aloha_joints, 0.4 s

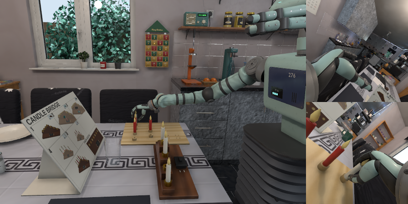R joints 40 44 -18 59 31 -31 37, 686 -451 61, 42 -8 -91, 89 -18 42, 29, tips 13 18 104, 20 60 105, 5 60 105. L joints 14 77 34 138 69 -85 156, 457 355 504, 85 -51 -15, -52 -85 -4, 81, tips 13 10 103, 18 -89 104, 3 -89 105. Torso joints 233. Base. Camera 637 672 464, -5 -96 -26, -100 5 2
[0.247, 1.337, 0.599, 2.409, 1.200, -1.483, 2.731, 1.00, 0.013, 0.010, 0.103, 0.018, -0.089, 0.104, 0.003, -0.089, 0.105, 0.691, 0.764, -0.311, 1.027, 0.549, -0.539, 0.638, 0.36, 0.013, 0.018, 0.104, 0.020, 0.060, 0.105, 0.005, 0.060, 0.105, 0.233, 0.000, 0.000, 0.000]

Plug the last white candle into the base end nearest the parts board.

[0.247, 1.337, 0.599, 2.409, 1.200, -1.483, 2.731, 1.00, 0.013, 0.010, 0.103, 0.018, -0.089, 0.104, 0.003, -0.089, 0.105, 0.692, 0.764, -0.312, 1.020, 0.548, -0.532, 0.635, 0.21, 0.013, 0.026, 0.104, 0.020, 0.052, 0.105, 0.005, 0.051, 0.105, 0.233, 0.000, 0.000, 0.000]
